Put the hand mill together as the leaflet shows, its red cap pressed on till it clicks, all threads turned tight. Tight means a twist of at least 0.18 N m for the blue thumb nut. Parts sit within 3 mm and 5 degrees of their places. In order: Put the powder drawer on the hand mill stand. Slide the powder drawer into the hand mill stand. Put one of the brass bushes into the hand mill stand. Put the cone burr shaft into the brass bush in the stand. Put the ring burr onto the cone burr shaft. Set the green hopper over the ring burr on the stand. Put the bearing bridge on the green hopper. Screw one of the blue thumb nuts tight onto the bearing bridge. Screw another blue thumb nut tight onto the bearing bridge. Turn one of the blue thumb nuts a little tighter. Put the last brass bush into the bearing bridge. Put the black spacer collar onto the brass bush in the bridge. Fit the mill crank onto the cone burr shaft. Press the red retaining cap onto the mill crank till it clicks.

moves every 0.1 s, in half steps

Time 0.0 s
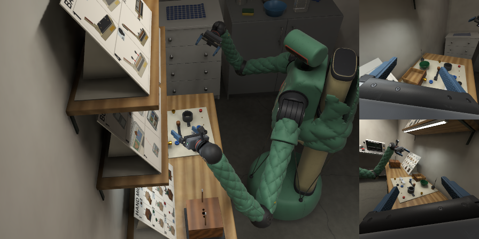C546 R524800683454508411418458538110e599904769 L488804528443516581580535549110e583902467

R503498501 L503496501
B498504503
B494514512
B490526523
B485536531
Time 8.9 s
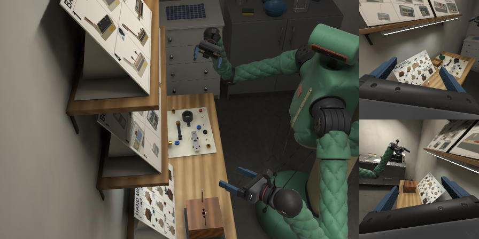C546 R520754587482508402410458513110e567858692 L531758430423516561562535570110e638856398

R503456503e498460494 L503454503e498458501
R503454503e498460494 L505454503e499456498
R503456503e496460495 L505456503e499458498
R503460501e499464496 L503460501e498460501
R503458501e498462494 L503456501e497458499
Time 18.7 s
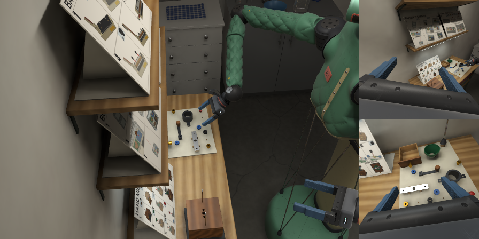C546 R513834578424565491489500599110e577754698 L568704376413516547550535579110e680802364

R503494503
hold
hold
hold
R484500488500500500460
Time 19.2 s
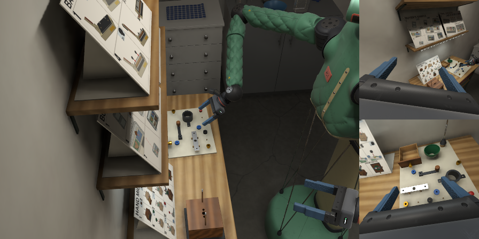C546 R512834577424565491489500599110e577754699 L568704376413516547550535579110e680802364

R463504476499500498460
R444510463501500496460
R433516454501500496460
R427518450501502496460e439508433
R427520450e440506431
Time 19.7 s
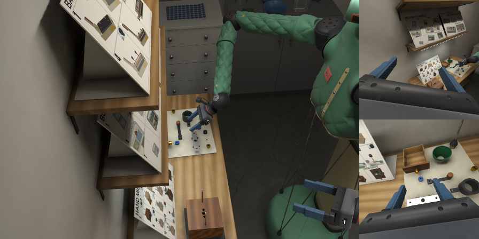C546 R495838565426567492489500599070e565756686 L568704375413516547550535579110e680802363

R425520450501500496500
R427520454501500496500
R424518453499500496500
R424520453499500496500
R425518457501500496500
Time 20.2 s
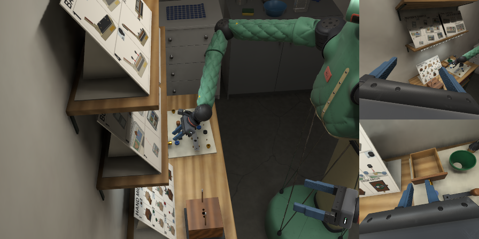C546 R473845552429570493490500599031e553758669 L568704376413516547550535579110e680802364

R424516459501500496500
R438510470
R458506482499500498500
R479502494
R496498499
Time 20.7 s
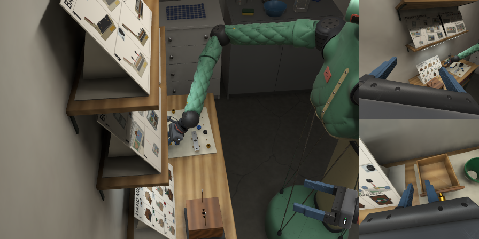C546 R461848545431572493490500599031e546760657 L568704376413516547550535579110e680802364

R501496502
hold
hold
hold
R496508501
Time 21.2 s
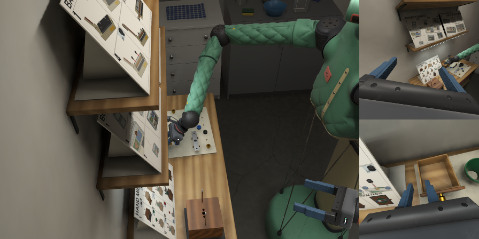C546 R460848545431572493490500599031e546760656 L568704376413516547550535579110e680802364

R492522501500502500500e490510474
R485542500
R479556498
R477558499
R479552500
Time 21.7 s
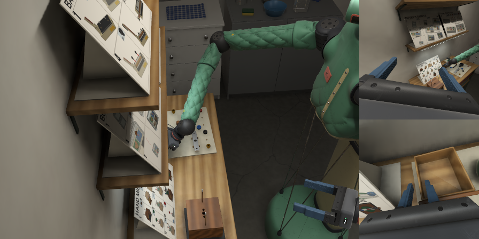C546 R455861544431572494491500600031e545766651 L568704376413516547550535579110e680802363

R487536500
R494524502
R499508503
hold
hold
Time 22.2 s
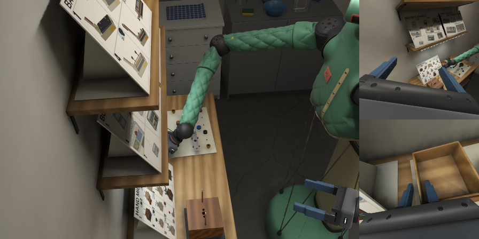C546 R453866544431572493491500600031e545769648 L568704376413516547550535579110e680802363

R501498502500500500469
R501498502
hold
hold
hold
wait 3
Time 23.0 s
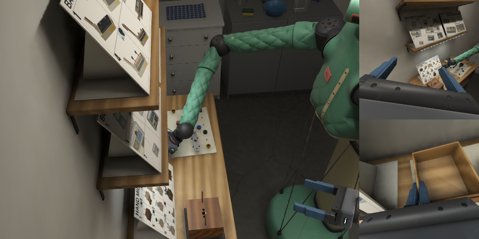C546 R453866544431572494491500600005e545769648 L568704376413516547550535579110e680802363

R503478501
R507458502
R525454500
R549462495
R574468483
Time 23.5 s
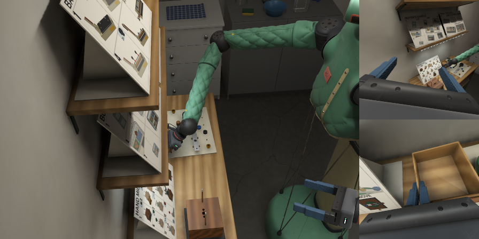C546 R460858543431572493491500600005e545766652 L568704376413516547550535579110e680802364

R595472470
R600478459e496506487
R599478449501502502500e492510475
R594476445e489512466
R591476444e487514460
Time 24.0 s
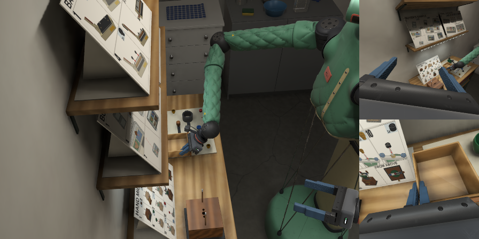C546 R486851530430572494492500600005e545767651 L568704375413516547550535579110e680802364

R590476440e485516452
R591476435e484518444
R588474434500502500500e482516437
R586474433e482518430
R584476429
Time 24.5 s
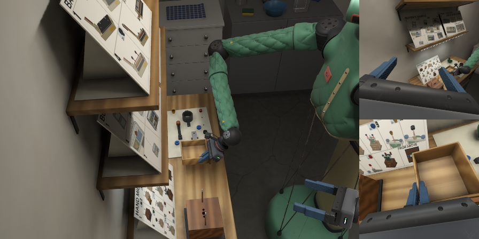C546 R510845512431572495493500600005e542771638 L568704376413516547550535579110e680802363

R584476427
R580478428
R581480426500502500500
R579482424
R577482421
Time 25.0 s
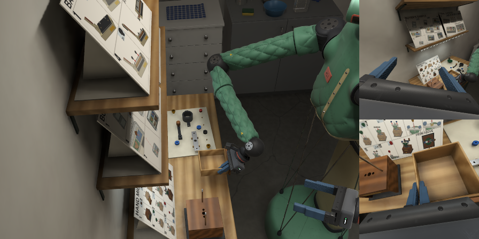C546 R531841491431572495494500600005e539777616 L568704376413516547550535579110e680802363

R574486417
R572490418
R568496417
R568500411500502500500
R562510411
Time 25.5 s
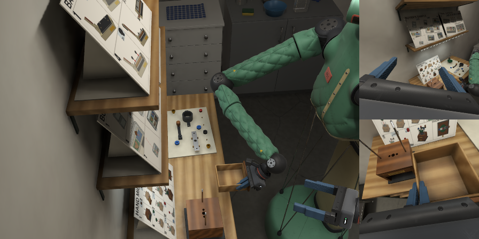C546 R550840467431572496495500600005e541785589 L568704375413516547550535579110e680802363

R557518408
R544532408
R532544410
R516556417500500500500
R503568425
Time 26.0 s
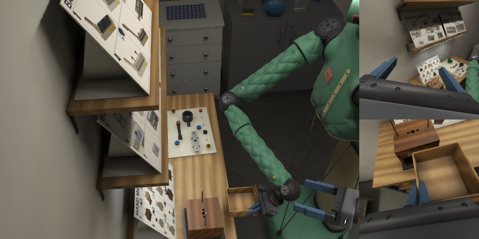C546 R558853442431572497495500600005e550794563 L568704375413516547550535579110e680802363

R491568444e534520437
R485558461500500500500
R488532481
hold
R499498504
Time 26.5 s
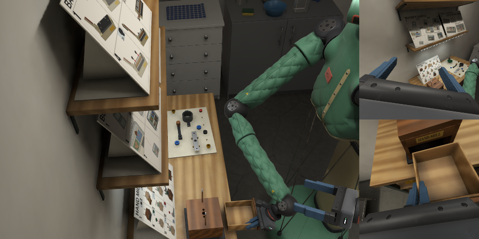C546 R556864434431572497495500600005e556797554 L568704376413516547550535579110e680802363

hold
hold
hold
hold
hold
hold
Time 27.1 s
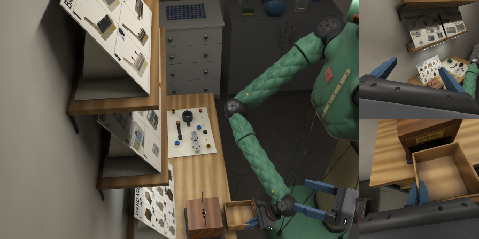C546 R555864434431572497495500600005e556797554 L568704375413516547550535579110e680802363

R497498499501498502500
R494502494503496501500
R488502495503496501500
R483498499
R477496501
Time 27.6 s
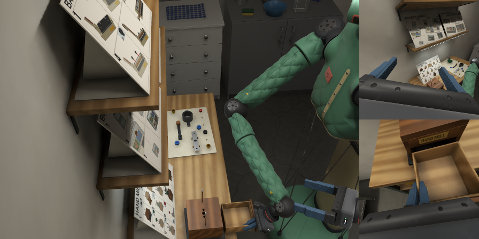C546 R552865433430572496493499600005e555796554 L568704376413516547550535579110e680802363

R475496502
R466496500
R458496499
R454496500
R452496501
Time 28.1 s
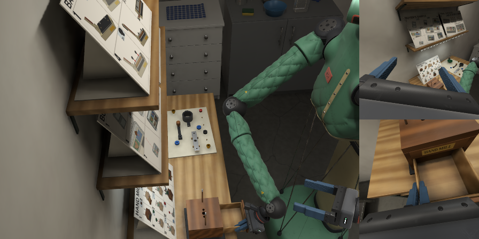C546 R542865432431572496493499600005e554794555 L568704376413516547550535579110e680802363

R452496501
R456496499
R470496499
R484498501500500500517
R494498502
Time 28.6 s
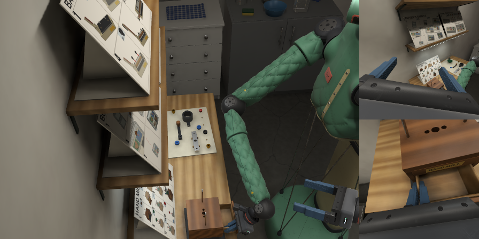C546 R532865432431572496493499600005e552792555 L568704376413516547550535579110e680802363

hold
hold
hold
hold
R509482503
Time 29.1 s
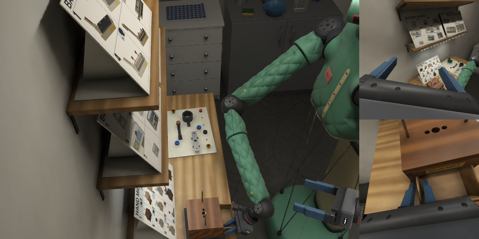C546 R531866432431572496493499600022e552792555 L568704376413516547550535579110e680802363

R516466503
R518462503
R518462505500500500514
R521454514499500504500
R526448529499500509500
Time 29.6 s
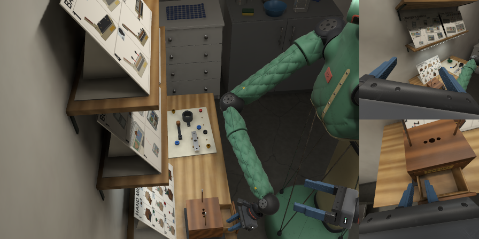C546 R536856433430571495493499600036e550789557 L568704376413516547550535579110e680802363

R544454545499502511500e487486517
R560466556499502511500e491494518
R565490553499500511500
R561512546500500513500
R538542532500502513500
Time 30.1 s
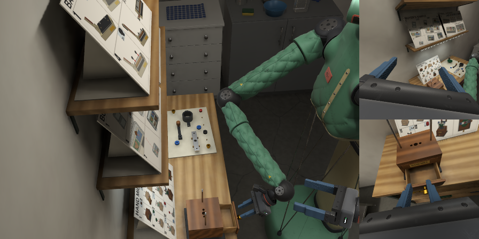C546 R550851446423563495493500600036e548789563 L569704376413516547550535579110e680802363

R514562517499502511500
R498566507499502509500
R488550502499500509500
R475526502499500504500
R466506500
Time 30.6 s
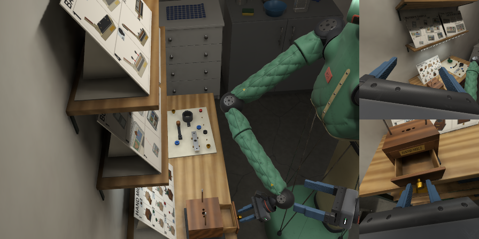C546 R549865447418557495494500600036e551795563 L568704375413516547550535579110e680802363

R460496500
R460496500
R460496500
R460498500
R460498500e495486491
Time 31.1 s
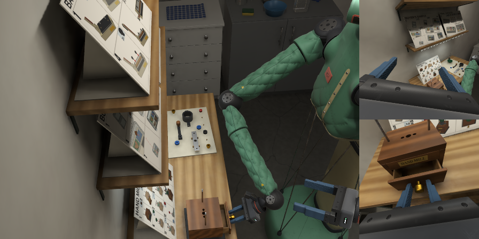C546 R538865447418557495494500600036e550793564 L568704376413516547550535579110e680802363

R462496500e495486491
R472494498
R481496500
hold
R495496504
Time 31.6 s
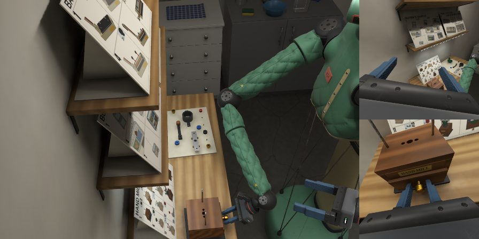C546 R531865446418557495494500600036e548790565 L569704376413516547550535579110e680802363

hold
hold
R520490504
R543482509501500502508
R554474525500498500500
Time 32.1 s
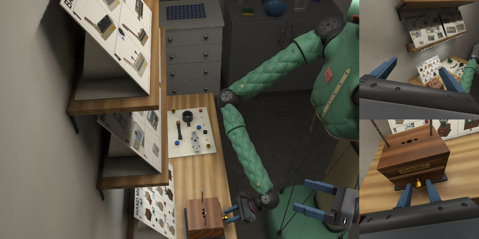C546 R535864447418557495493500600036e548791565 L568704376413516547550535579110e680802363

R546470546
R528470573500498500500
R513474593499496498500
R499482603501496497500
R493488603501496497500e477474585
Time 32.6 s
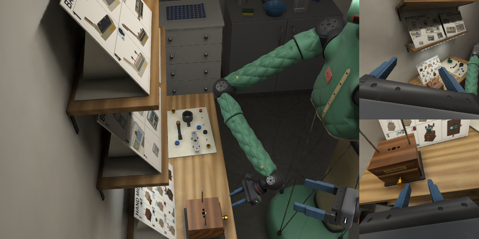C546 R542857466419558492490500600044e543787583 L568704376413516547550535579110e680802363

R487492605502496499500
R485492604500496500500
R485496604499496498500
R482494602499496498500
R482496602501496497500
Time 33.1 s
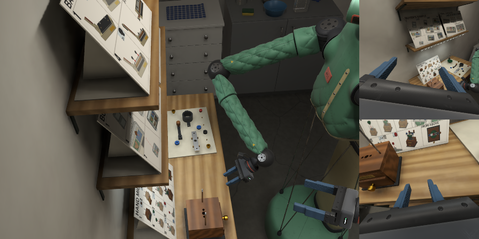C546 R537856494421560489486500599044e539780611 L568704376413516547550535579110e680802363

R482498600e501468590
R478498602500496500500e505462593
R480500601500496500500e508460596
R480500603501496497500
R482500600501496497500
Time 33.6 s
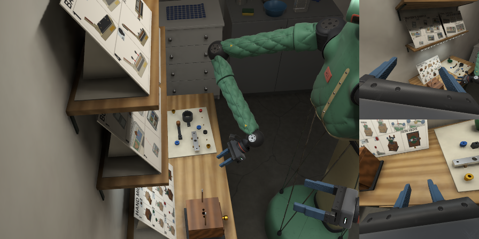C546 R531856522422561486482500598044e542770639 L568704376413516547550535579110e680802363

R479500599500496500500
R479498599500496500500
R480498601499496498500e534460592
R483500598499496498500e533456584
R484498583500496500500
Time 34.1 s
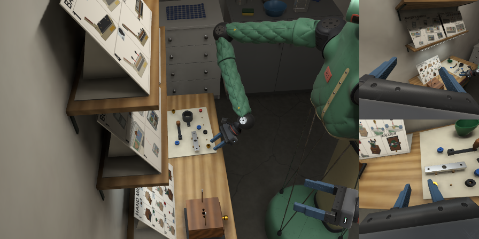C546 R525857549423562483478500598044e551759666 L568704376413516547550535579110e680802363

R492498559
R496496533500498500500
hold
hold
hold
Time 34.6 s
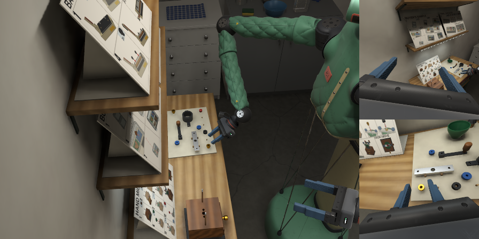C546 R524857556424562481476500597044e555756673 L568704375413516547550535579110e680802364

hold
hold
hold
hold
hold
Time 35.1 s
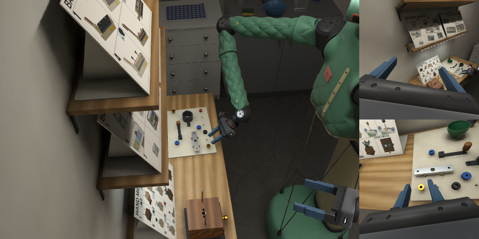C546 R524857557424562482476500597044e555756674 L568704376413516547550535579110e680802363

R496514499
R489532499
R485538499
R483538499
R489530499
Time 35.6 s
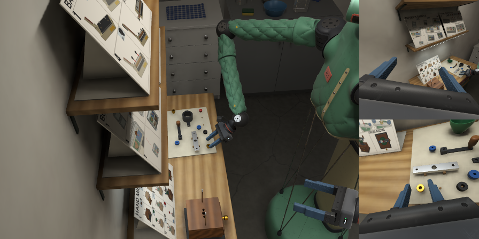C546 R520865556424562482476500597044e555761671 L568704376413516547550535579110e680802363

R494516500
R499506503
hold
hold
R501496502500500500460
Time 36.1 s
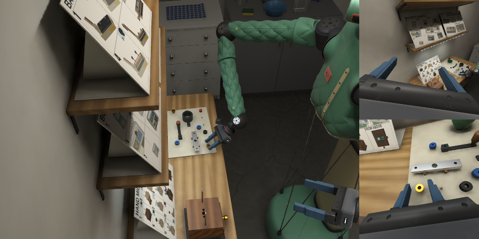C546 R520867556424562481476500597044e555763670 L568704376413516547550535579110e680802364

R501498502500500500460
R501498502500500500460
hold
R503498501500500500479
hold
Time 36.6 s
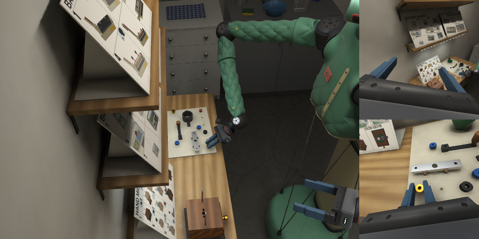C546 R519867555424562482476500597021e554763670 L568704376413516547550535579110e680802363

hold
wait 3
R501486502e492488494
R502472499
R501460483
R500456460
